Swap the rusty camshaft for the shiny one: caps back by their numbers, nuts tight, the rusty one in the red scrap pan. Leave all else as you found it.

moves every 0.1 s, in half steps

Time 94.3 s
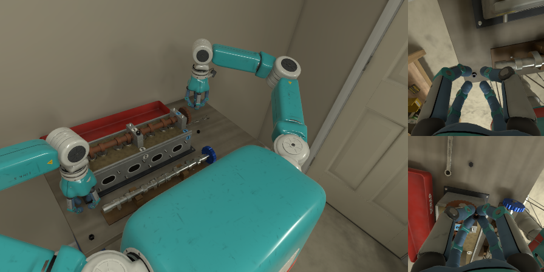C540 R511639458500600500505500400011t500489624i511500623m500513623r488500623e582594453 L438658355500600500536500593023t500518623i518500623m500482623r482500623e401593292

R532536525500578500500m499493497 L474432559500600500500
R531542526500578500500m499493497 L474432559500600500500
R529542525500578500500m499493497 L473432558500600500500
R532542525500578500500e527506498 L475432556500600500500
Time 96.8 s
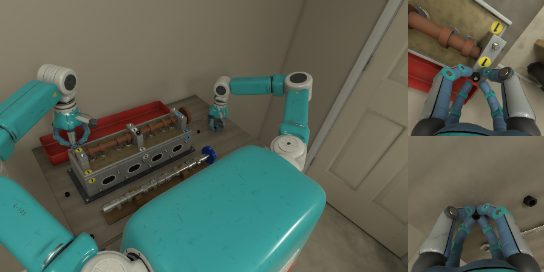C540 R536682480500600500421500561011t500489624i511500624m500513623r488500623e600606453 L419643396500600500542500409019t500516623i516500623m500484623r484500623e409601325

R502498499t500498500i502500500m500501500r499500500 L500500500500496500500t500495500i495500500m500505500r505500500
R500492497t500497500i503500500m500503500r497500500 L500500500500496500500t500495500i494500500m500506500r506500500
R498466494500502500500t500496500i504500499m500504499r496500499 L503498500500494500500t500495500i496500500m500506500r506500500
R490436488500506500500t500494500i506500500m500506500r494500500 L502498499500490500500t500500499i499500499m500501499r506500499
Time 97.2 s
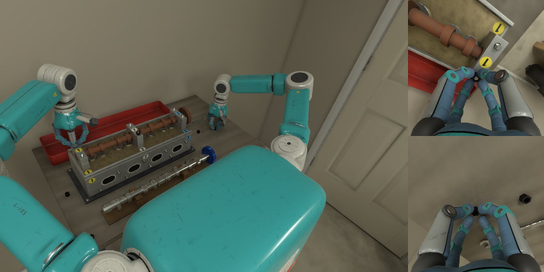C540 R536677480500600500422500562018t500485624i514500623m500516623r485500623e600605453 L419643396500600500545500411012t500513625i513500624m500487625r488500625e409601325

R471414472500518500500t500495499m500503500r497500500 L502500499500476500500t500490494i486500492m500514492r514500492
R451404455500532500500t500497499i503500500m500501500 L502500499500456500500t500481488i474500483m500526482r525500482
R440402446500540500500t500500499 L503498500502426499500t500475483i467500473m500532474r532500473
R439404442500542500500e456458498 L503498500503402500500i468500474m500531475r531500474e502486499
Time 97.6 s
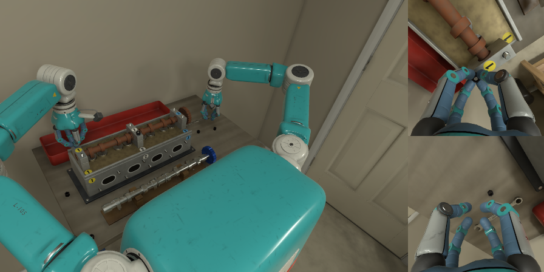C540 R525657470500600500439500579024t500482623i518500623m500518623r483500623e596599452 L419643396500600500578500437008t500511623i511500623m500490622r491500623e409600325

R440406443500542500500 L503496500501390502500r530500475
R438408443500544500500 L503496500500388500500t500477484i468500475
R432418440500546500500 L501496502502388499500
R424432433500550500500r499500500 L501496502503388500500
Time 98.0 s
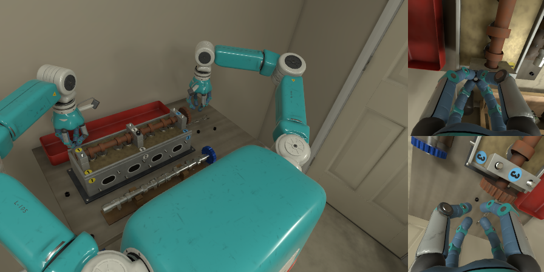C540 R510639458500600500468500595023t500482623i518500623m500518623r483500623e585590452 L419643396500600500599500515008t500511623i511500623m500490622r491500623e410598324

R418456426500556500500e420464487 L501496502501388502500
R411476421500560500500e412466481 L501496502500388500500
R408484418501562502500e408472476 L501496502501386502500e507482499
R407486416500562503500e406476470 L500496503501386502500
